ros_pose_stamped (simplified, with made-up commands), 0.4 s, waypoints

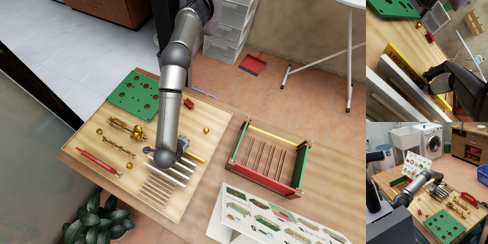R 229 -567 36, 0 0 -100, 2 100 0, 3, tips 12 32 104, 20 47 106, 5 48 105, -9 34 54. Base. Camera 384 -785 748, -25 41 -88, 88 48 -3
pose: {position: {x: 0.2293, y: -0.5668, z: 0.0363}, orientation: {x: -0.010, y: -1.000, z: -0.002, w: 0.001}}
gripper: {position: 0.0030}
thumb: {thumb_x: 0.0123, thumb_y: 0.0317, thumb_z: 0.1045}
index: {index_x: 0.0202, index_y: 0.0471, index_z: 0.1056}
middle: {middle_x: 0.0049, middle_y: 0.0475, middle_z: 0.1050}
ring: {ring_x: -0.0087, ring_y: 0.0337, ring_z: 0.0538}
base: {forward: 0.0000, left: 0.0000, turn_left: 0.000}

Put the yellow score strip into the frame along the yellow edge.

pose: {position: {x: 0.2296, y: -0.5668, z: 0.0533}, orientation: {x: -0.010, y: -1.000, z: -0.002, w: 0.001}}
gripper: {position: 0.0000}
thumb: {thumb_x: 0.0145, thumb_y: 0.0489, thumb_z: 0.0976}
index: {index_x: 0.0184, index_y: 0.0385, index_z: 0.1022}
middle: {middle_x: 0.0045, middle_y: 0.0401, middle_z: 0.1015}
ring: {ring_x: -0.0087, ring_y: 0.0337, ring_z: 0.0506}
